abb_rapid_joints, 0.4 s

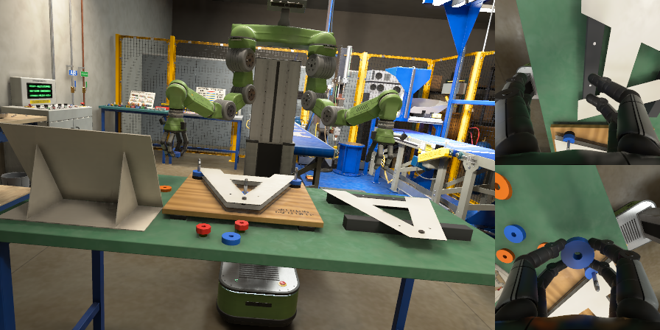R joints 36 -15 64 61 125 141 -59, 413 -435 130, 1 -1 -100, -86 52 -1, 31, tips 18 -23 146, 18 23 146, -18 23 146, -18 -23 146. L joints 28 -5 62 56 120 148 -89, 473 403 161, 0 0 -100, 100 -2 0, 90, tips 18 23 146, 18 -83 143, -18 -84 142, -18 23 146. Torso joints 830. Base. Camera 1769 -138 402, -98 1 -21, -1 100 8
T_ROB_R: MoveAbsJ [35.6,-15.3,64.2,61.3,125.1,141.1,-59.3], vmax, fine, tool0;
T_ROB_R: g_MoveTo 30.6;
T_ROB_R: Set_thumb [18.3,-23.2,146.1];
T_ROB_R: Set_index [18.4,23.4,145.9];
T_ROB_R: Set_middle [-18.4,23.4,145.6];
T_ROB_R: Set_ring [-18.4,-22.9,145.6];
T_ROB_L: MoveAbsJ [27.8,-4.8,61.9,55.9,119.6,148.4,-89.4], vmax, fine, tool0;
T_ROB_L: g_MoveTo 89.8;
T_ROB_L: Set_thumb [18.5,23.0,146.3];
T_ROB_L: Set_index [18.4,-82.8,142.7];
T_ROB_L: Set_middle [-18.4,-84.0,141.9];
T_ROB_L: Set_ring [-18.4,22.5,146.1];
Set_torso [830.5];
Set_base [0.0,0.0,0.0];

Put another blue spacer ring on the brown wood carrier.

T_ROB_R: MoveAbsJ [23.4,-23.2,70.1,66.3,119.2,149.0,-53.3], vmax, fine, tool0;
T_ROB_R: g_MoveTo 15.8;
T_ROB_R: Set_thumb [18.0,-12.1,142.5];
T_ROB_R: Set_index [18.4,8.3,140.9];
T_ROB_R: Set_middle [-18.4,7.7,140.8];
T_ROB_R: Set_ring [-18.4,-7.5,140.4];
T_ROB_L: g_MoveTo 90.3;
T_ROB_L: Set_thumb [18.5,22.8,146.2];
T_ROB_L: Set_index [18.4,-83.0,142.6];
T_ROB_L: Set_middle [-18.4,-84.3,141.7];
T_ROB_L: Set_ring [-18.4,22.3,145.7];
Set_base [-0.1,0.0,0.0];
